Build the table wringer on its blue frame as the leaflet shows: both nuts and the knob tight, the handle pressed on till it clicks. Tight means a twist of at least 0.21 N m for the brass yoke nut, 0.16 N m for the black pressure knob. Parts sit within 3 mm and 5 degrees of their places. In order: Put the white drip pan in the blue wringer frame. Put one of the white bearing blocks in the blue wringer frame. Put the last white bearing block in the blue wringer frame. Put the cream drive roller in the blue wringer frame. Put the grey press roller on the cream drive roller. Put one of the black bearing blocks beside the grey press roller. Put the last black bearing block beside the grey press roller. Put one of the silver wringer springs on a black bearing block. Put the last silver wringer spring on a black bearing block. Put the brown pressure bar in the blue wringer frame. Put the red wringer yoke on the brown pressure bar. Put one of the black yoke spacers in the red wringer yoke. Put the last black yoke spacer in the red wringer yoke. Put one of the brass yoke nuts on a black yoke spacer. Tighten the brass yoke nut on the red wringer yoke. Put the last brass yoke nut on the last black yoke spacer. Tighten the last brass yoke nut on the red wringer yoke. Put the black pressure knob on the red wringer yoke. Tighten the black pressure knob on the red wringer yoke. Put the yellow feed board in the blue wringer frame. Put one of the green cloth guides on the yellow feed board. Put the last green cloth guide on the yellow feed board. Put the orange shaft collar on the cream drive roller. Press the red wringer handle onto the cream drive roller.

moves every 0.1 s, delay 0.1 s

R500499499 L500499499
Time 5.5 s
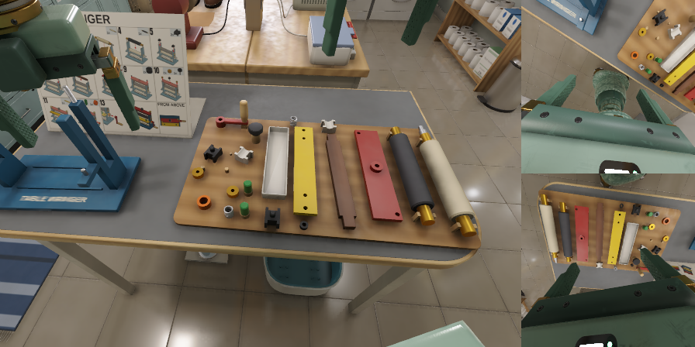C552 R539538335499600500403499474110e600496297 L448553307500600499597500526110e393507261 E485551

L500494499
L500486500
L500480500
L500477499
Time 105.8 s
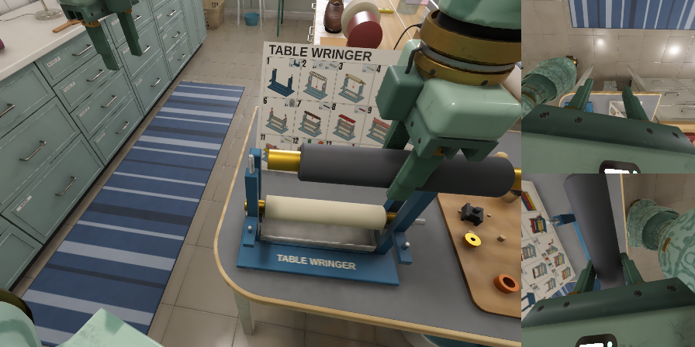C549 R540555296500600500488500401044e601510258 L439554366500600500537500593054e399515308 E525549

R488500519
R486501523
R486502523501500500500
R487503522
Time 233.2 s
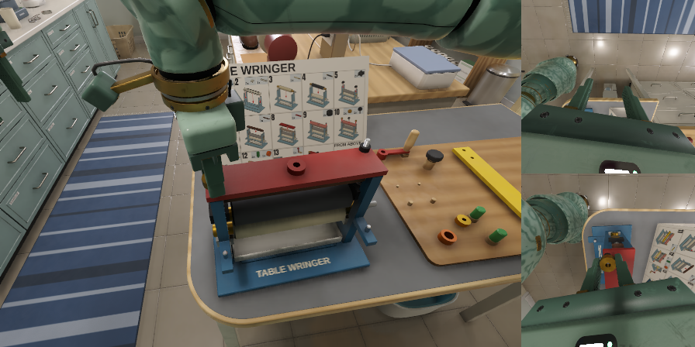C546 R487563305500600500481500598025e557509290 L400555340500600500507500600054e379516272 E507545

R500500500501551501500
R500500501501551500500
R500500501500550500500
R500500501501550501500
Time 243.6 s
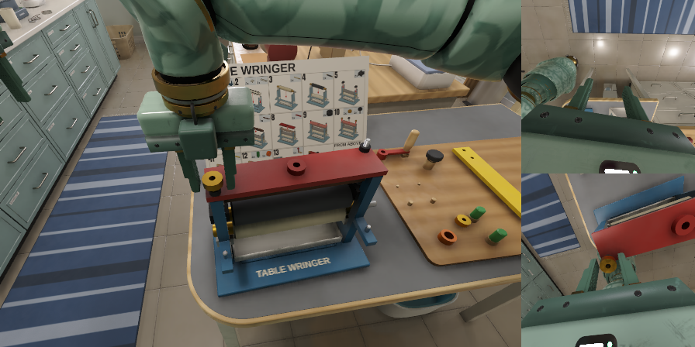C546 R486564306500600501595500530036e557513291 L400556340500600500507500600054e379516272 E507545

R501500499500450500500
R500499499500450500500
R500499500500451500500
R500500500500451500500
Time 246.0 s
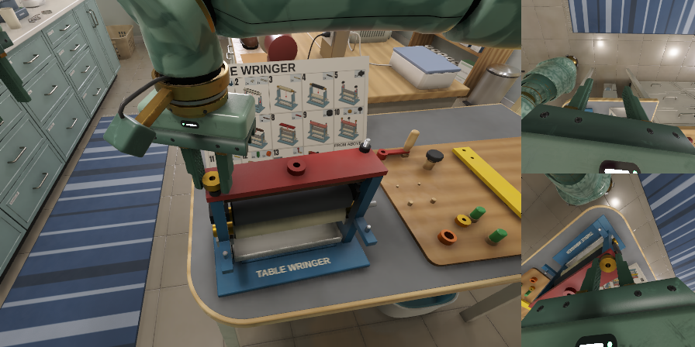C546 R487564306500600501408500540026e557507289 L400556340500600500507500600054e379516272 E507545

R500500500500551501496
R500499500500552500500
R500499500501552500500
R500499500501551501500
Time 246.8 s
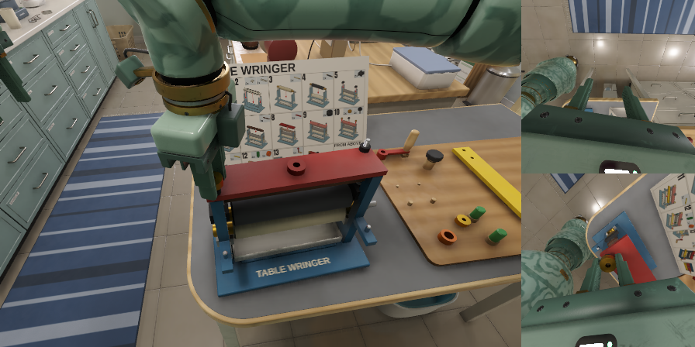C546 R487564305500600501541499591026e558511290 L400556340500600500507500600054e379517272 E507545

R500499500500551500500
R500499500501552501500
R500499501501552501500
R500499501500551500500
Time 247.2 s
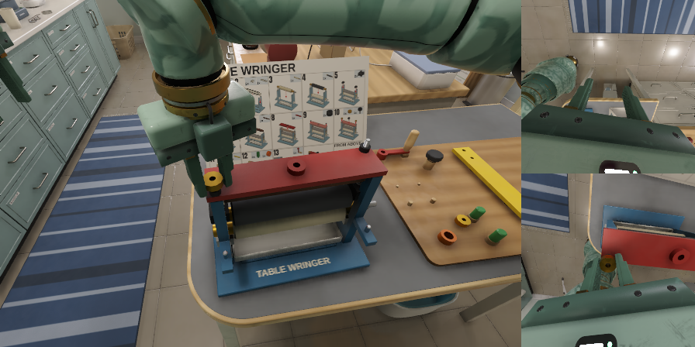C546 R487564306500600501594500534026e558513291 L400556340500600500507500600054e379517272 E507545

R500499500500551500500
R500499500500551501500e500509503
R500499500500551501500
R500499500500551501500
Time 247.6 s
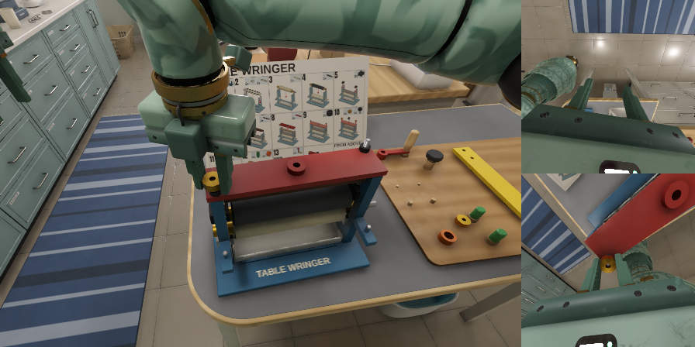C546 R487564306500600501590500457026e558516292 L400556340500600500507500600054e379517272 E507545

R500499500500551501500
R500499500500552501500
R500499500500552501500
R500499500500551500500
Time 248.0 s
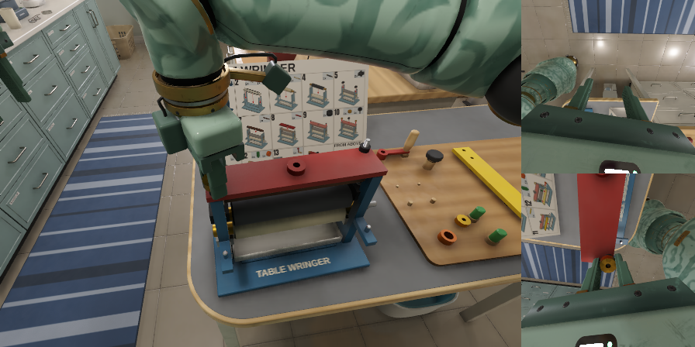C546 R487564306500600501533501406026e558519293 L400556340500600500507500600054e379517272 E507545

R500499500500551500500
R500499500500551501500e499512503
R500499500501547501500
R500499500500529501500
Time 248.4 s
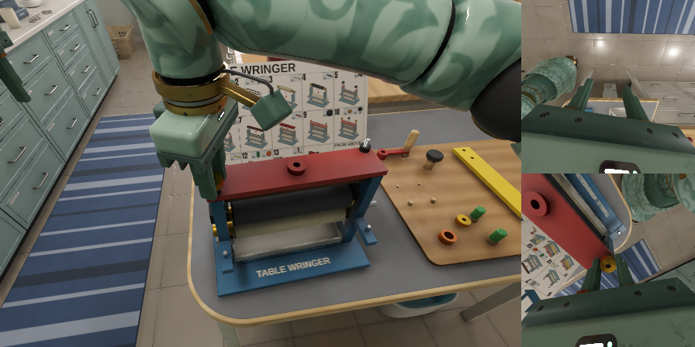C546 R487564305500600501458501409026e557523294 L400555340500600500507500600054e379516272 E507545

R500499500500510500500
hold
hold
R500499500500492500510
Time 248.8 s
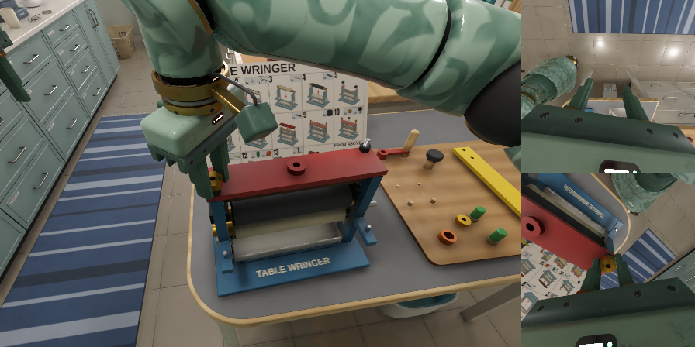C546 R487564305500600501450501413026e557523294 L400555340500600500507500600054e379516272 E507545

R500500500500482500500
R500500500500468500500
R500500499501455500500
R500500499501451499500
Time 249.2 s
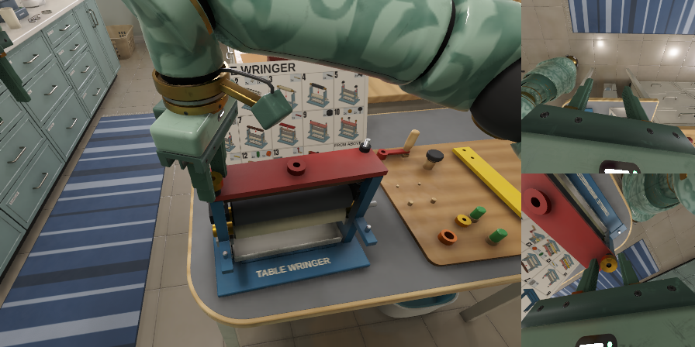C546 R486564306500600501495501400036e558521293 L400555340500600500507500600054e379516272 E507545

R500500499500450499500
R500499499500450499500
R501499499500450500500
R501499500500450500500
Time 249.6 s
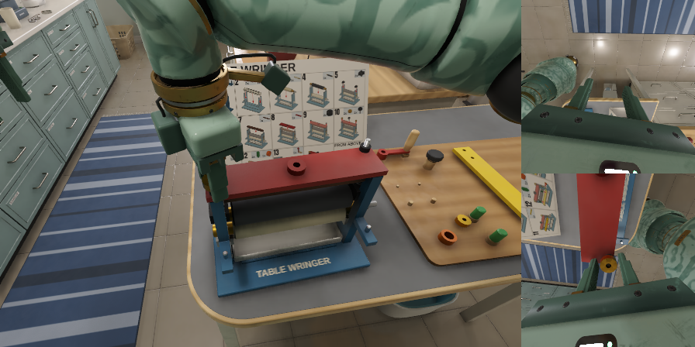C546 R487564305500600501566501425036e558517292 L400555340500600500507500600054e379516272 E507545

R500499500500450500500
R500499499500451499500e500495498
R500500499500451499500
R500500500500450500500
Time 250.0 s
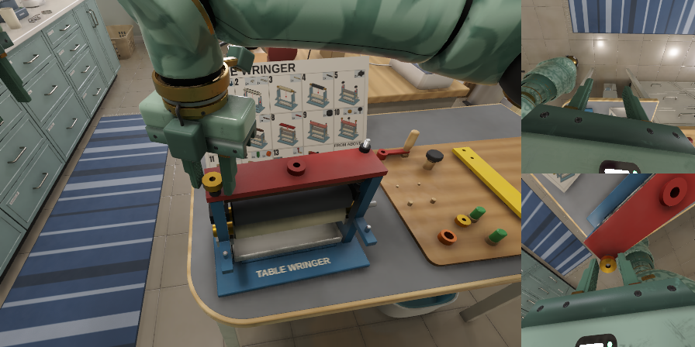C546 R487565306500600501600500492036e558514292 L400556340500600500507500600054e379517272 E507545

R500499500500450500500
R500499500501450500500
R500499499500450500500
R501499499500450500500
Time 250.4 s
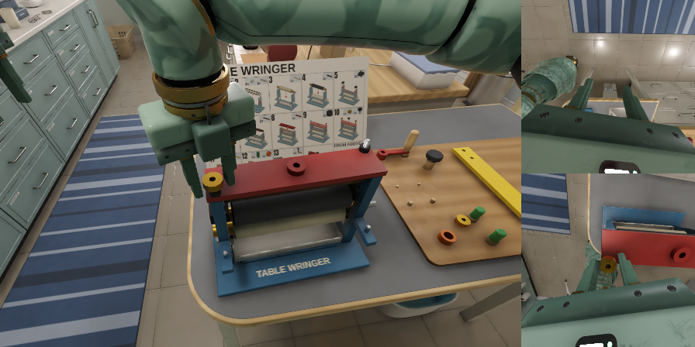C546 R486565306500600501577499564036e558511291 L400556340500600500507500600054e379517272 E507545

R501499499500451500500
R500500499500450499500e499498499
R500500500500450499500
R500499500500450500500
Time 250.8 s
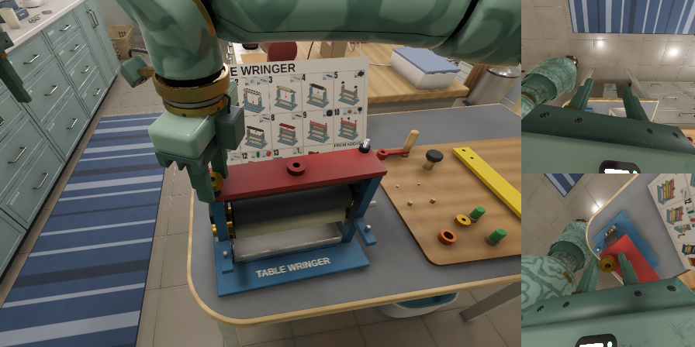C546 R487565306500600501510499599036e557510290 L400556340500600500507500600054e379517272 E507545

R500499499500450500500
R500499499500451500500
R500500499500451500500
R501500500500450499500
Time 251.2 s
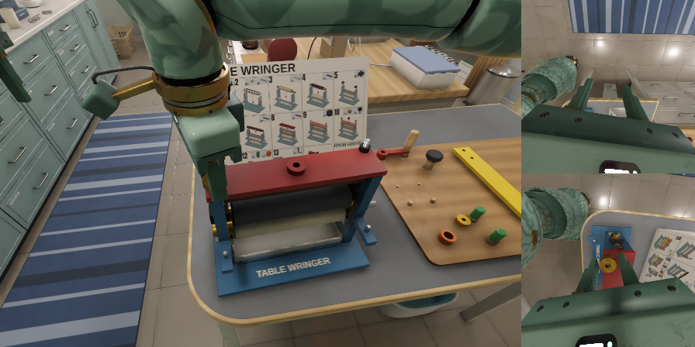C546 R486564306500600501438499579036e557508289 L400556340500600500507500600054e379517272 E507545

R501499500500450499500
R500499499500450500500
R500500499500450500500
R500500500500450500500
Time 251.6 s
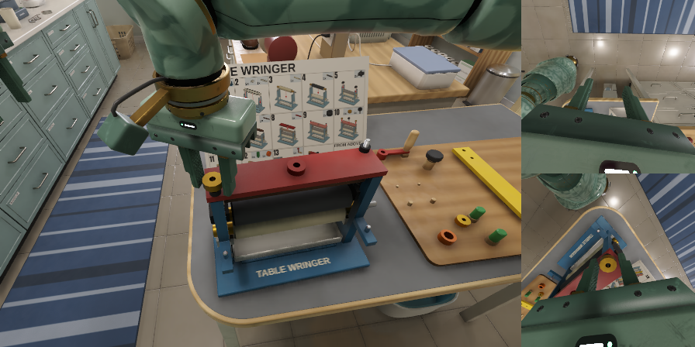C546 R487564306500600501401500513036e557506289 L400556340500600500507500600054e379517272 E507545

R500499500500454499500
R500499499500472499500
R500500499500490500500
hold
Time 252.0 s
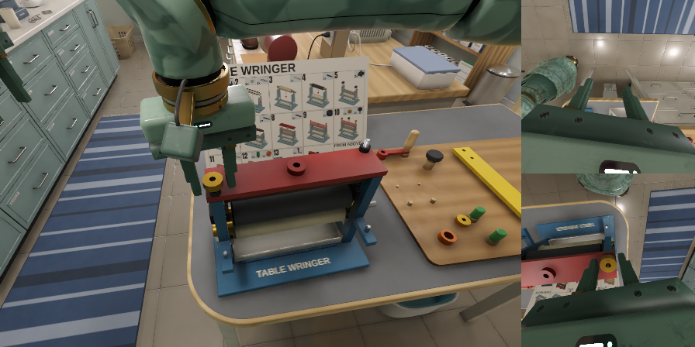C546 R487565306500600501405500468036e557506288 L400556340500600500507500600054e379517272 E507545

hold
R500499499500523500488e502505502
R500499499500545500500
R501499500500551500500
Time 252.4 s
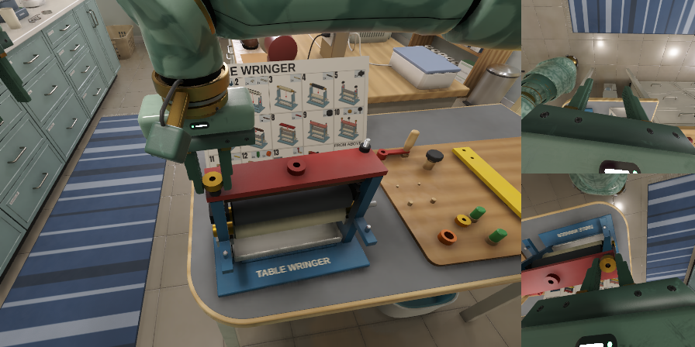C546 R487564305500600501400500502026e557507289 L400555340500600500507500600054e379516272 E507545

R500499500500551501500
R500499500501551501497
R500499500501551501500
R500499500500551501500
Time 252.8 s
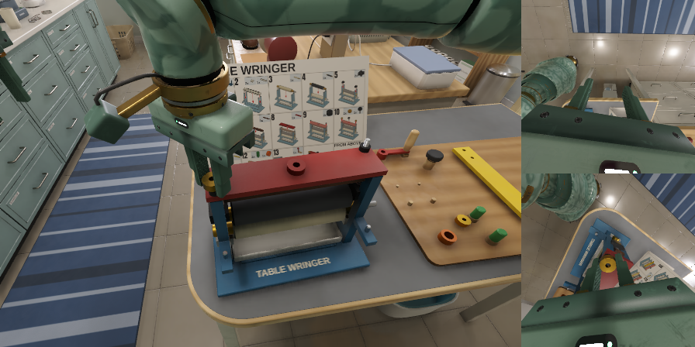C546 R486564305500600501431499572026e557508289 L400555340500600500507500600054e379516272 E507545

R500499500500552501500
R500499500500552500500
R500499500500551500500
R500499500500551501500
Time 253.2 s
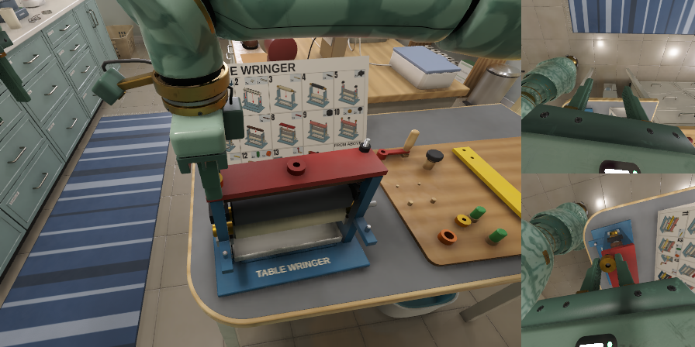C546 R487564305500600501503499600026e557509290 L400555340500600500507500600054e379516272 E507545

R500499500501551501500e502507503
R500499500501551500500
R500499500500551500500
R500499500500551501500
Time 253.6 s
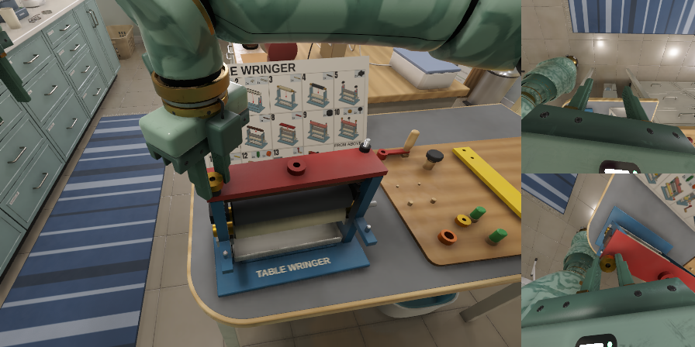C546 R487564305500600501573499568026e557512291 L400556340500600500507500600054e379517272 E507545

R500499500500551501500
R500499500500552501500
R500499500500552500500
R500499500500551500500
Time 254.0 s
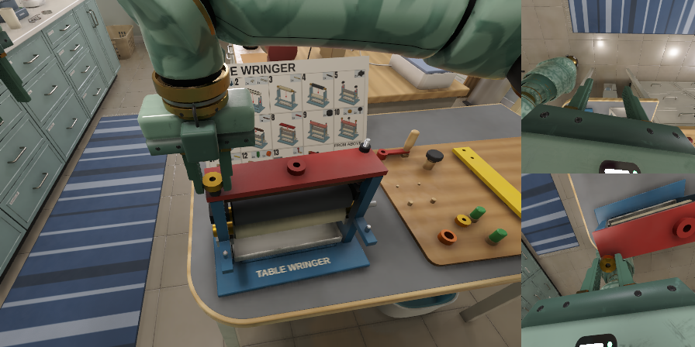C546 R486564305500600501600500495026e558514291 L400556340500600500507500600054e379517272 E507545

R500499500501551501500
R500499500500551501500
R500499500500551501500e500510503
R500499500500551500500
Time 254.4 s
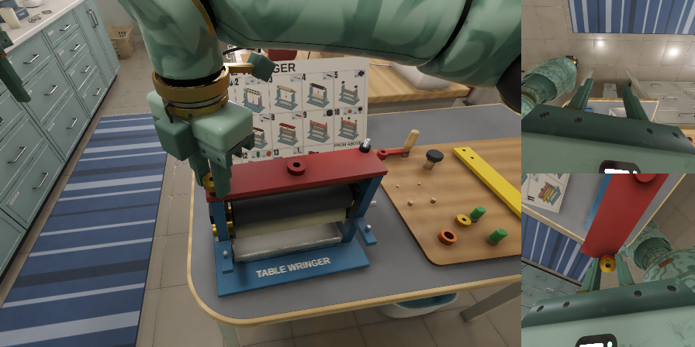C546 R486564305500600501567501426026e558517292 L400556340500600500507500600054e379517272 E507545

R500499500500551500500
R500499500500551501500
R500499500500551501500
R500499500500552501500
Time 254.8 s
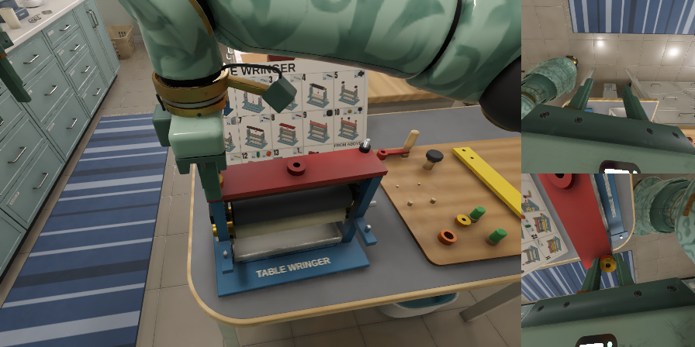C546 R486565305500600501494501400026e557520293 L400556340500600500507500600054e379517272 E507545

R500499500500548501500
R500499500500529500500
hold
R500499500500501500500
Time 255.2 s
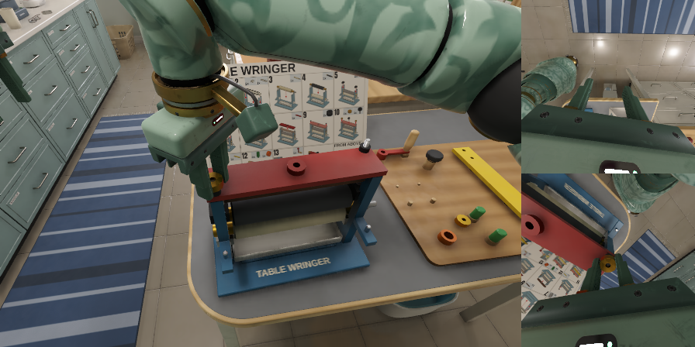C546 R486565306500600501450501413026e557523294 L400556340500600500507500600054e379517272 E507545

hold
R500499500500498500510
R500500500500492500500
R500500500500482500500
R500500499500468500500
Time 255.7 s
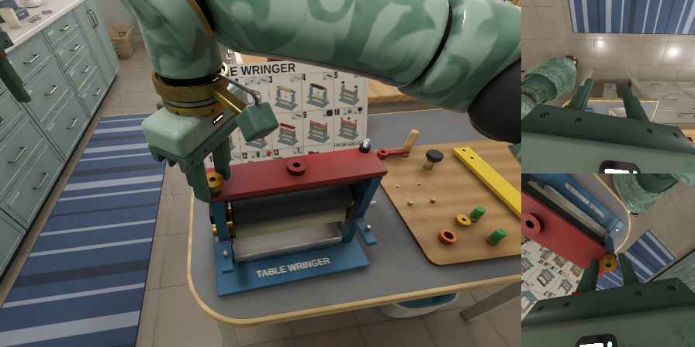C546 R486565306500600501458501409036e557522294 L400556340500600500507500600054e379517272 E507545

R500500499500456500500
R501500499500450500500e501495499
R501499499501449500500
R500499499501450499500
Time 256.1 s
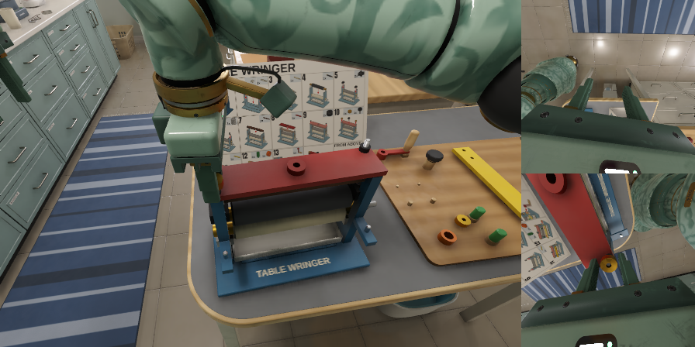C546 R487565306500600501524501403036e558519293 L400556340500600500507500600054e379517272 E507545

R500499499500450499500
R500500499500450500500
R501500500500450500500
R501499500500449499500
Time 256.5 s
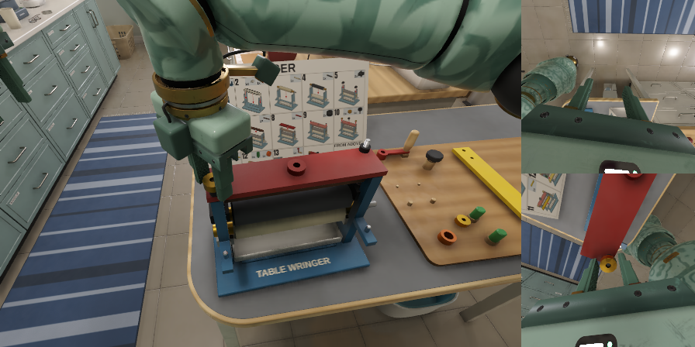C546 R486565306500600501585501448036e558515292 L400556340500600500507500600054e379517272 E507545

R500499499500450500500
R500500499500450500500
R500499500501450500500e500497499
R500499499500450500500
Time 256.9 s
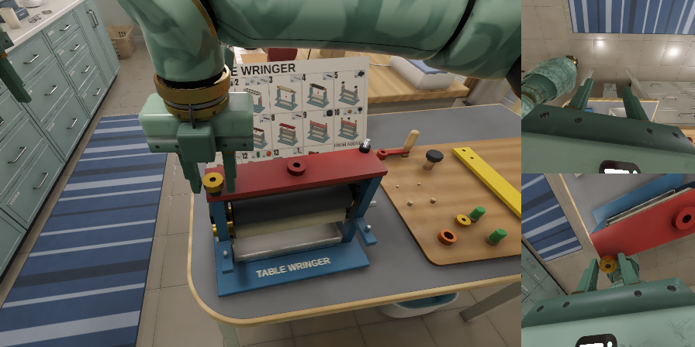C546 R487565306500600501597500523036e558513291 L400556340500600500507500600054e379517272 E507545

R500499499500449499500
R500499500500450499500
R500500500500450500500
R500500499500449500500
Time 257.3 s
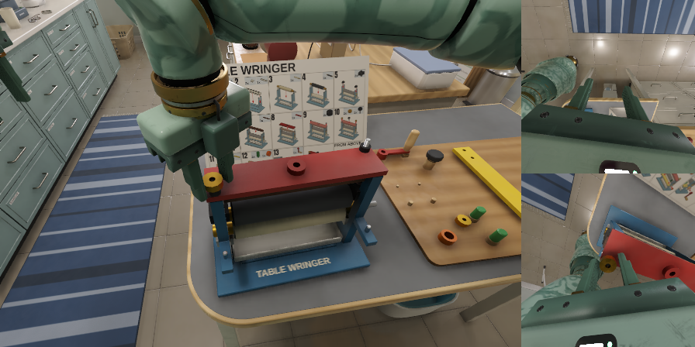C546 R486564306500600501553499585036e557510290 L400555340500600500507500600054e379516272 E507545

R501499500500450500500
R500499499500450500500
R500499499500450500500
R500500499500450499500
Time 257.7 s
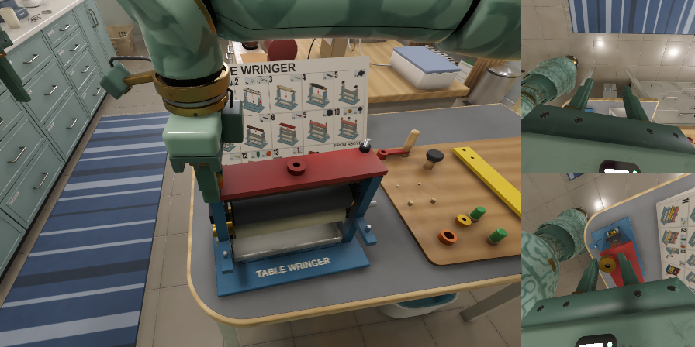C546 R486564305500600501478499598036e557508289 L400555340500600500507500600054e379516272 E507545

R500500500500453499500
R500499500500471500500
hold
R501499499500499500500
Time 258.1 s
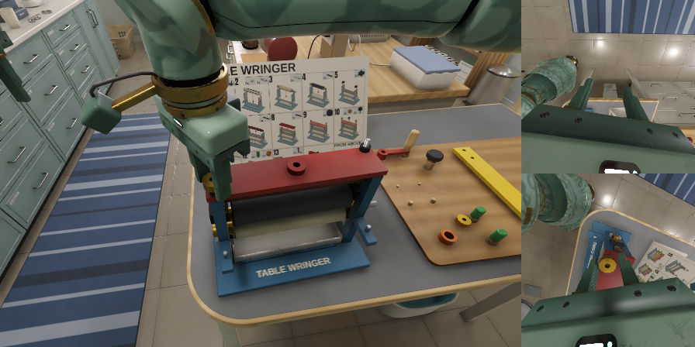C546 R486564306500600501430499572036e557507289 L400555340500600500507500600054e379516272 E507545

hold
R500500499500504500488
R500500499500521500500e502505502
R500500499500540501500
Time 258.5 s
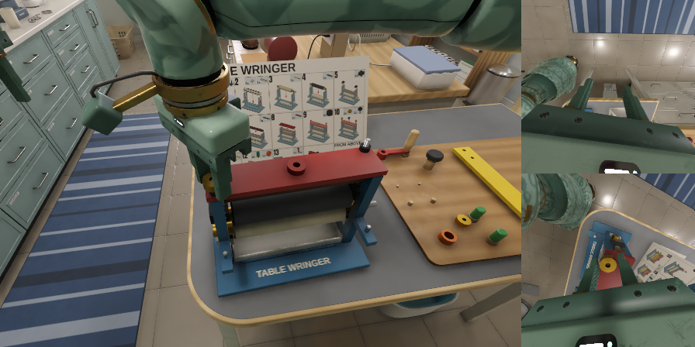C546 R487564305500600501436499576027e557508289 L400555340500600500507500600054e379516272 E507545

R500500500500548501500
R500500500500549500495
R500500500500549500500
R500500500500549501500
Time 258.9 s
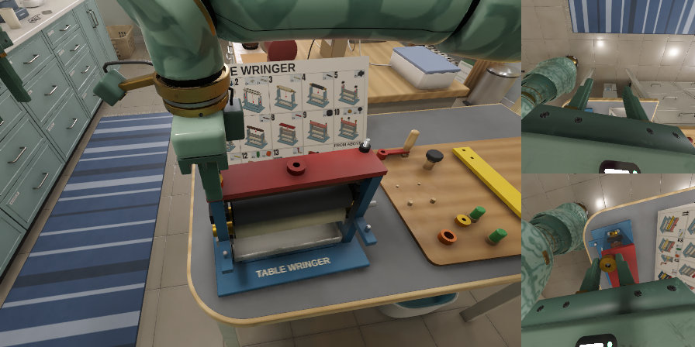C546 R487565306500600501502499600027e557510290 L400556340500600500507500600054e379517272 E507545

R500500500501550501500
R500500500500550500500
R500499500500549500500
R500499500500549501500
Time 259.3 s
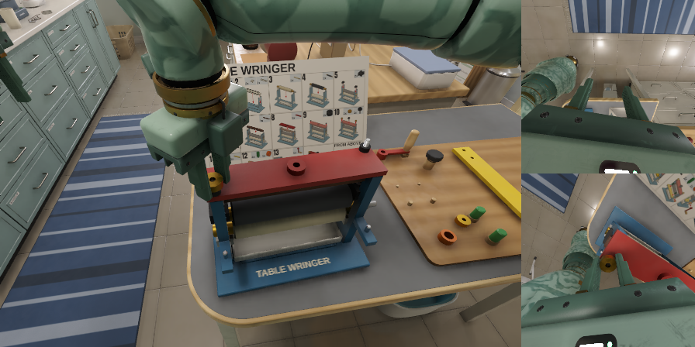C546 R487565305500600501571499570027e558511290 L400556340500600500507500600054e379517272 E507545

R500499500500549501500e501507503
R500499500500549500500
R500499500500550500500
R500499500500550501500
